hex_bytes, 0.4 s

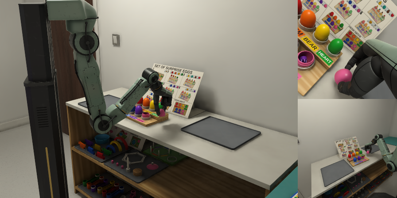R 68 615 1667, 1 100 -1, 61 0 79, 21, tips 20 27 148, 21 80 150, 8 54 76, -13 51 67. Camera 1468, 0 31 95, 100 1 0

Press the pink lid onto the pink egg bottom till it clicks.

C938267DB800800800F49800800800800800800800800800800800800
